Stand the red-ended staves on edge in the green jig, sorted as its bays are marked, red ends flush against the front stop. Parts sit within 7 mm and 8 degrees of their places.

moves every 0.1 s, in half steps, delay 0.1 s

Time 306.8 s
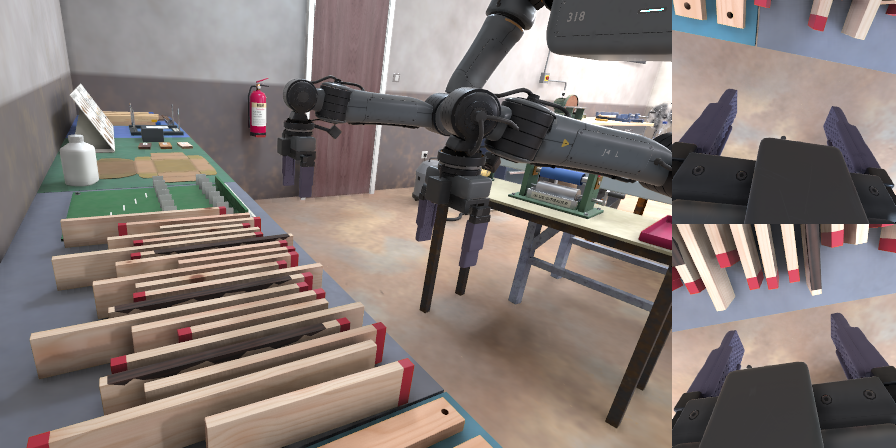C520 R479565483500600500453500588094e567515505 L547562399500600500453500588094e636521405

hold
B499498501
B497494505
B494489510
B492484515
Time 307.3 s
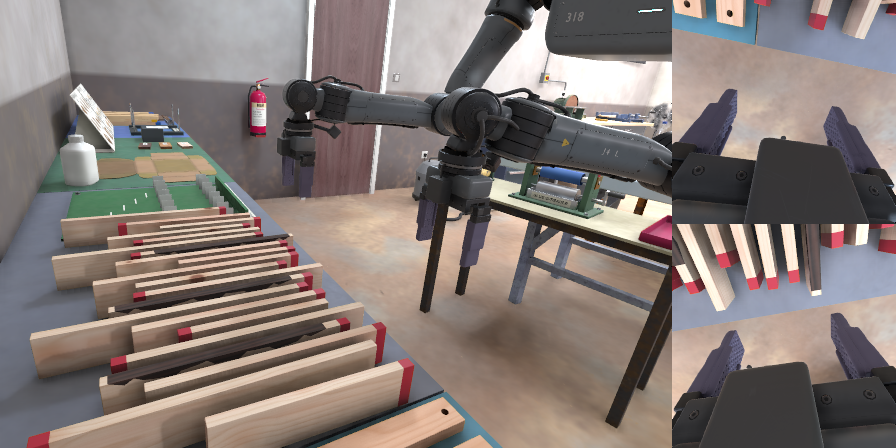C520 R479565483500600500452500588094e566515505 L548562400500600500452500588094e637521406

B489478520
B486472525
B484467529
B482462533
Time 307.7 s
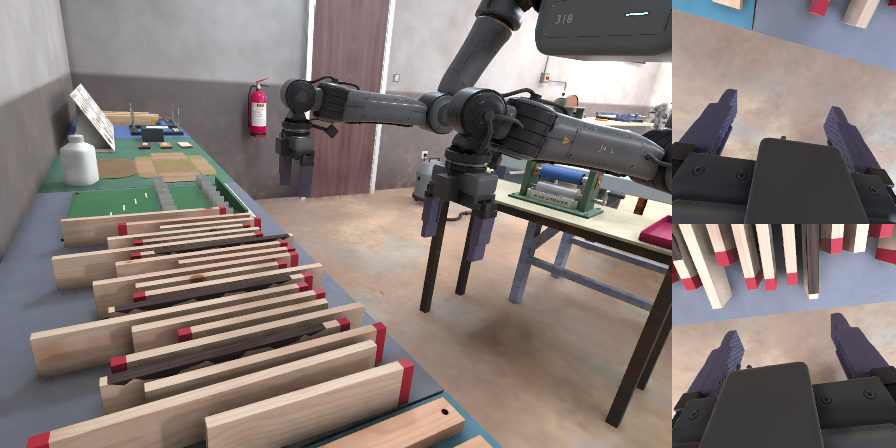C520 R478565484500600500446500584094e564515511 L552562405500600500447500585094e640521416

B480458537
B478453541
B476450544
B475446547
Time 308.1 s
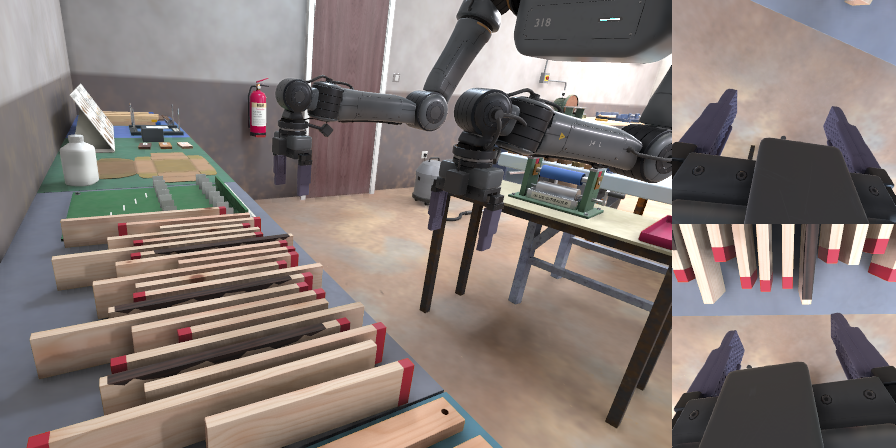C520 R475565485500600500437500578094e558515523 L558562417500600500437500578094e644521437

B474443550
B473440552
B472438554
B471437555
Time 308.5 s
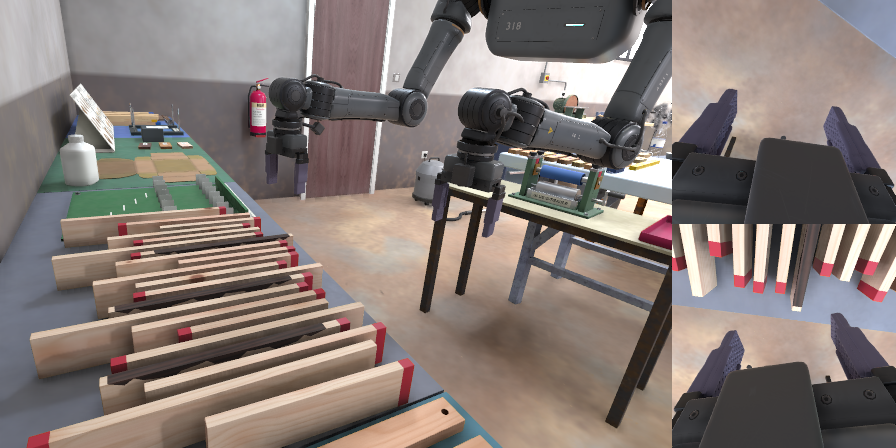C520 R471565487500600500426500567094e547515536 L564562432500600500426500567094e646521465

B470436557
B470435557
B470434557
B471434557
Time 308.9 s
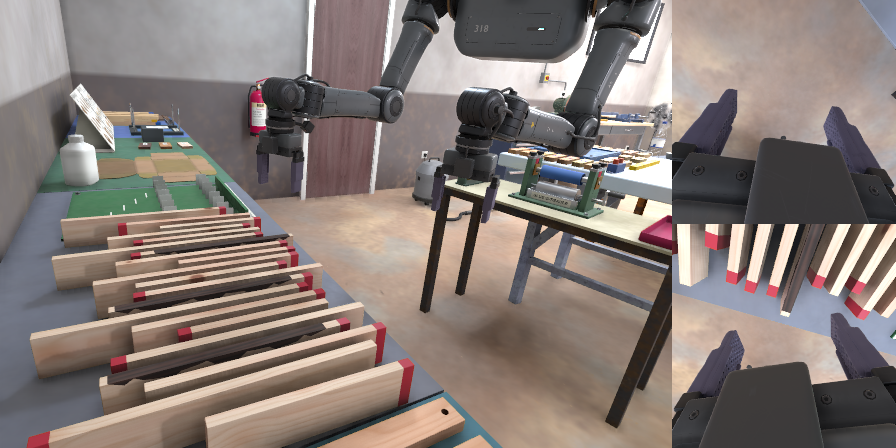C520 R467565488500600500415500553094e534515550 L568562450500600500415500553094e643521496

B471435556
B471437555
B472439554
B473442552
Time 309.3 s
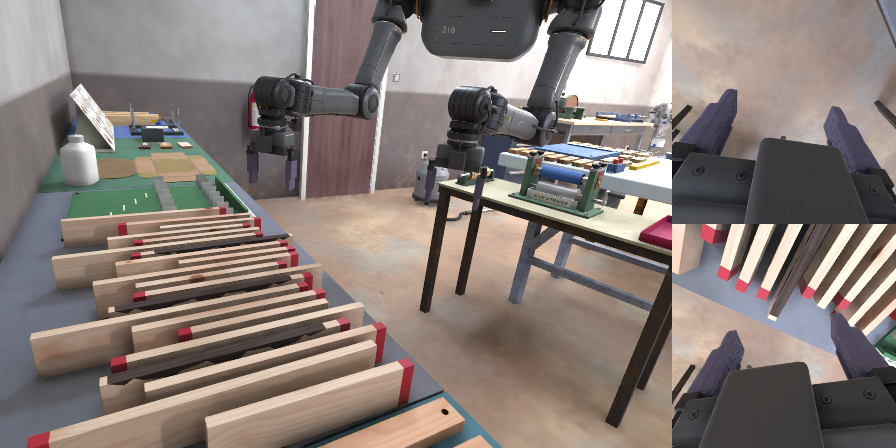C520 R462565489500600500407500537094e517515561 L569562469500600500407500538094e634521527

B474444549
B475447546
B477450543
B479455540
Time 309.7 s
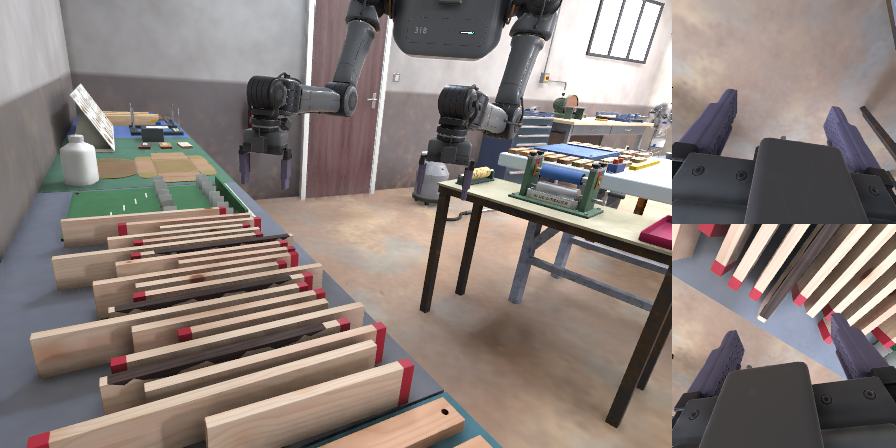C520 R459565489500600500403500523094e502515569 L566562485500600500403500523094e623521553

B481459536
B483464532
B484469528
B487474524
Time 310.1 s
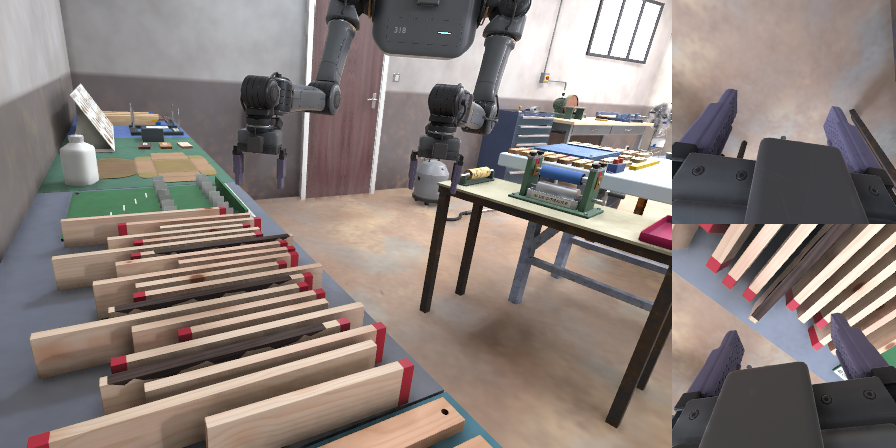C520 R456565488500600500401500513094e490515572 L563562496500600500401500513094e611521570

B490479519
B492484514
B495490508
B498496504
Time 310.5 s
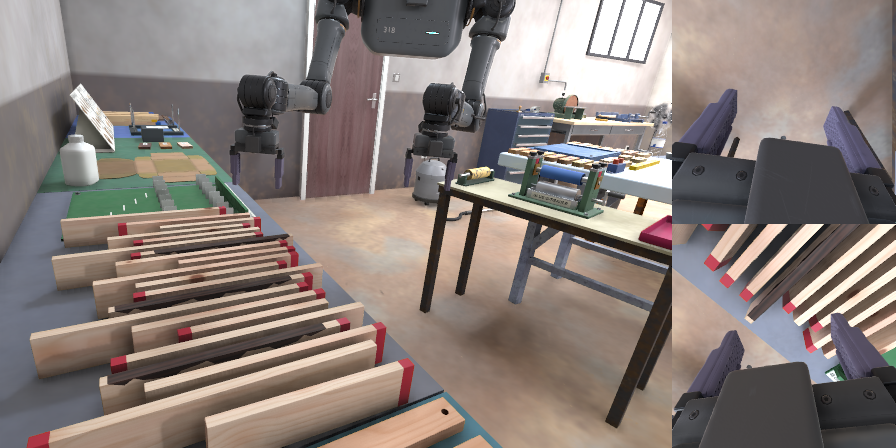C520 R454565488500600500400500507094e483515574 L562562501500600500400500507094e605521579

hold
hold
hold
hold
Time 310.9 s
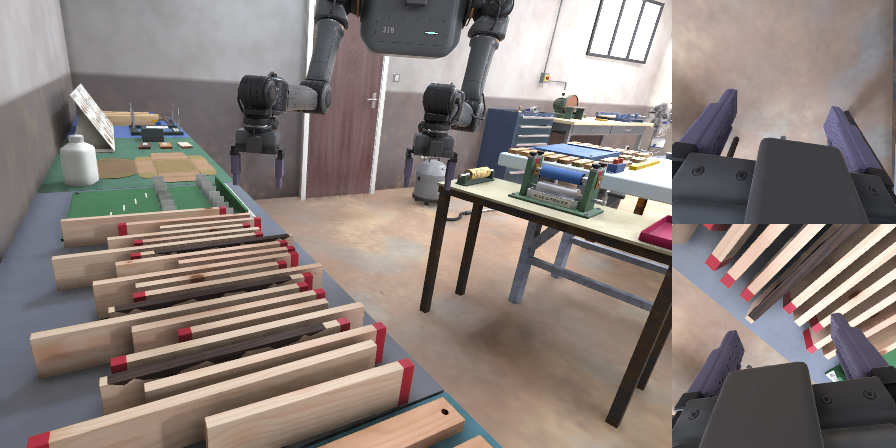C520 R455565487500600500400500507094e482515574 L562562501500600500400500507094e604521580

hold
E495498
E475492
E444481
E411470
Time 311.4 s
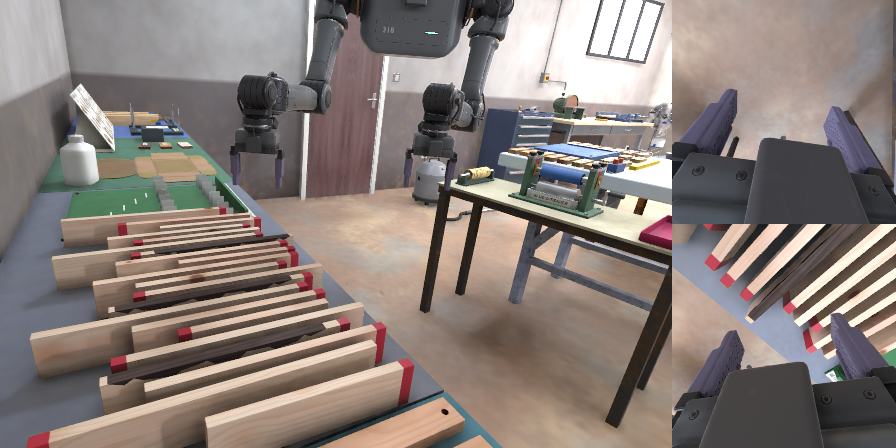C520 R455565487500600500400500507094e482515574 L562562501500600500400500507094e604521580

E386462
E376459
E383461
E407469
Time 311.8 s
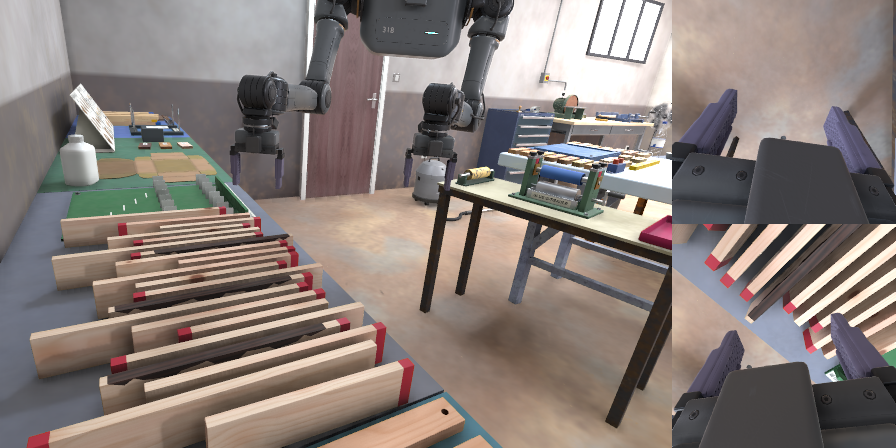C520 R455565487500600500400500507094e482515574 L562562501500600500400500507094e604521580

E441480
hold
hold
hold
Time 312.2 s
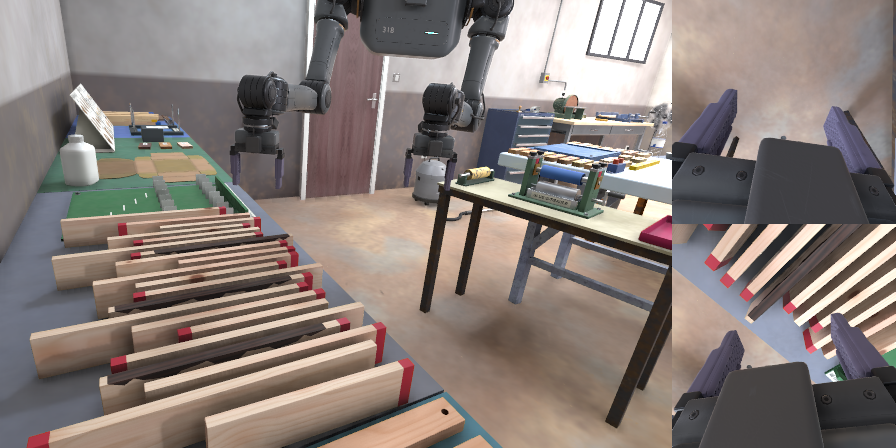C520 R455565487500600500400500507094e482515574 L562562501500600500400500507094e604521580

hold
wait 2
R489498500498504499500
R474496501496510501500
R450492503493516502500
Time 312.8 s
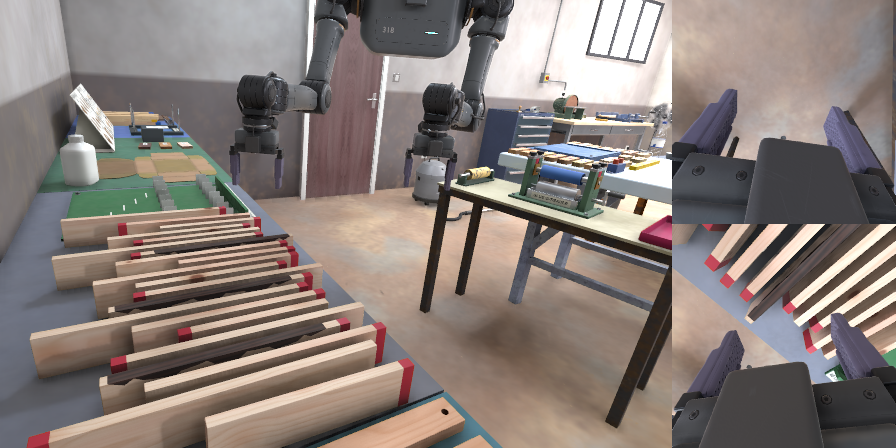C520 R454565487500600499400500508094e482515574 L562562501500600500400500507094e604521580

R430490504489522502500
R416488508486528503500
R408486513485532505500
R405484516485534505500
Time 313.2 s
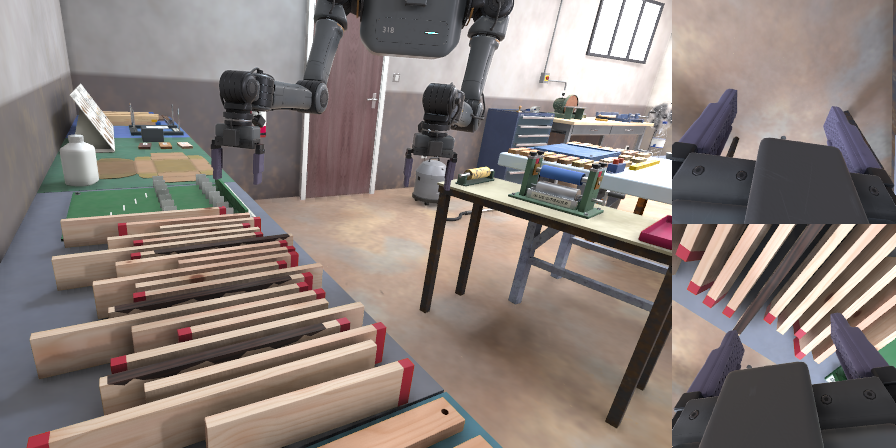C520 R440563489498600492403500524094e479516575 L562562501500600500400500507094e604521580

R403486520485534505500
R404486524486532508500
R404486529486532508500
R405486533486532510500
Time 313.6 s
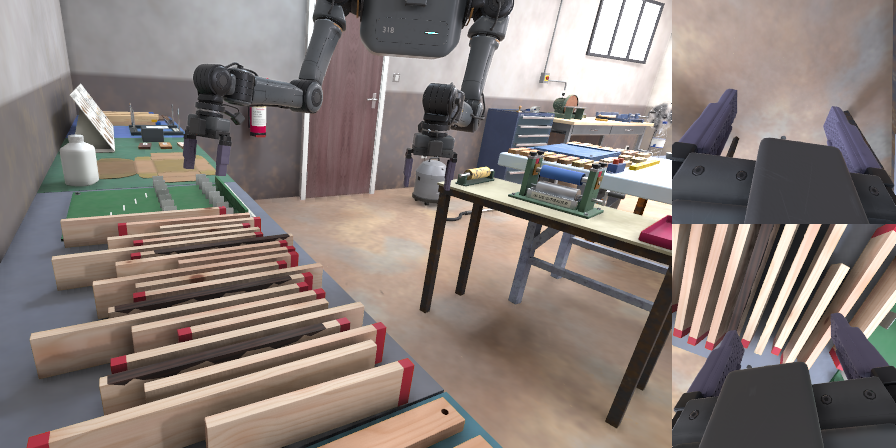C520 R418559493490598482412500548094e474516577 L562562501500600500400500507094e604521580

R405486538488534510500
R408486543490534511500
R407486545490532511500
R409486550490532511500
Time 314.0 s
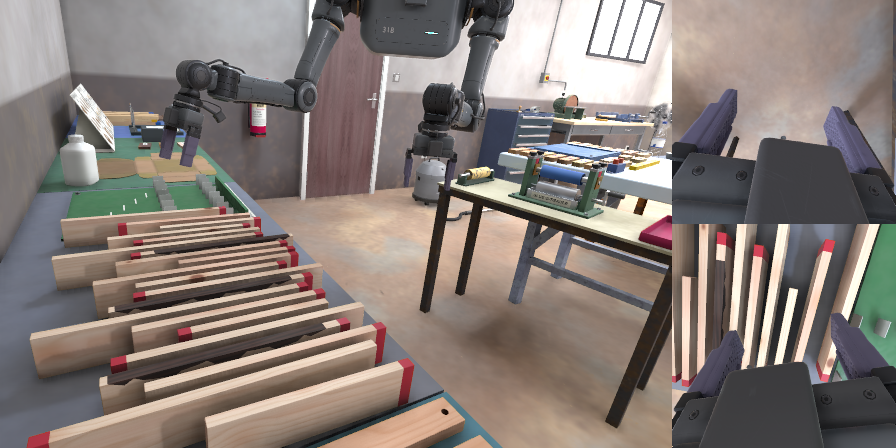C520 R397556501478595477427500569094e469516581 L562562501500600500400500507094e604521580

R410486554491532512500
R416488554491530512500
R428488550493526512500
R450492537497520509500
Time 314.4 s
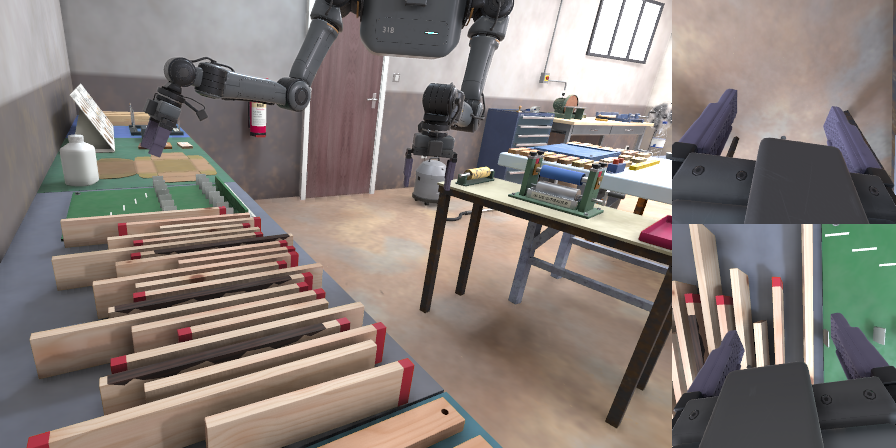C520 R378553513465591477446500584094e464515585 L562562501500600500400500507094e604521580

R468494522498512506500
R486498510
R497500503499502502500
hold
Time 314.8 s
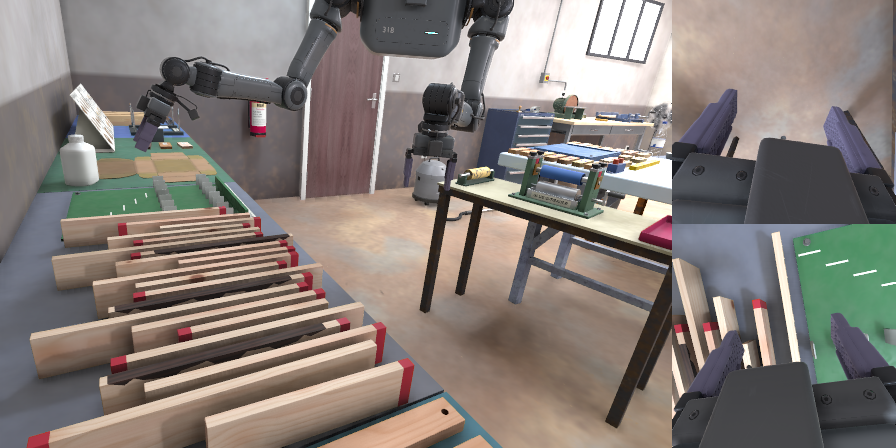C520 R370552518458588479455500589094e461515587 L562562501500600500400500507094e604521580

R502500501500500500500
R500502500
R500508500e501506498 L500506500e500508500
R501518498e501518498 L500520500e500520500
